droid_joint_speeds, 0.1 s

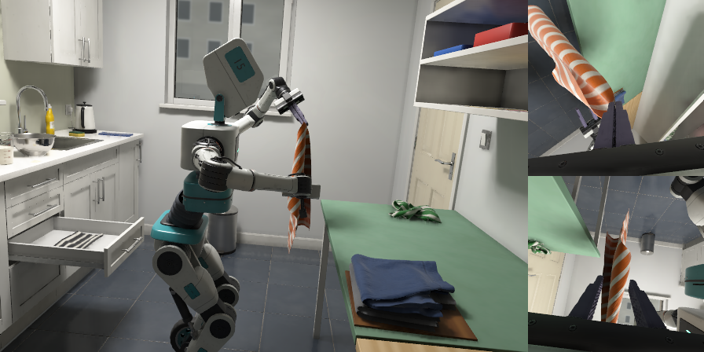R joints 88 81 -98 112 -23 52 -86, 404 -163 968, 9 94 -34, -100 9 0, 50. L joints 118 59 -68 114 114 -74 147, 424 116 1217, 49 -62 -62, 81 5 58, 2. Torso joints 286. Base. Camera 239 -1711 1353, 1 98 -20, 100 0 7

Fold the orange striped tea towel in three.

[0.00, 0.03, 0.00, 0.03, 0.00, 0.00, -0.01, 0.61, 0.02, 0.00, 0.01, 0.02, 0.00, -0.01, 0.03, 1.00, 0.000, -0.035, -0.004, -0.20]
